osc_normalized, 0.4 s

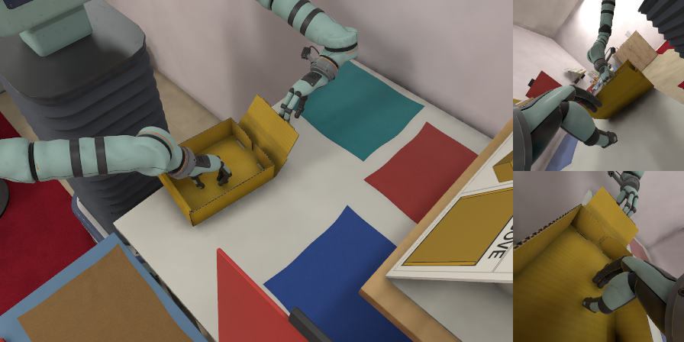R 473 44 15, 0 2 -100, 42 91 2, 29, tips 13 17 104, 18 59 106, 3 58 105. L 501 278 73, 5 -48 -88, -10 87 -48, 50, tips 12 -8 104, 18 -71 105, 3 -71 105. Base. Camera 917 -245 780, -42 41 -81, 71 71 -1

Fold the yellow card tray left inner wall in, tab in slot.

[0.001, -0.002, -0.001, 0.000, 0.000, 0.000, 0.33, -0.006, 0.014, 0.005, 0.000, 0.000, 0.000, 0.000, 0.000, 0.000, -0.001, -0.166, 0.118, 0.006, -0.007, -0.216, -0.25, 0.000, 0.000, 0.000, -0.001, 0.006, 0.000, 0.000, 0.000, 0.000, 0.000, 0.000, 0.000]
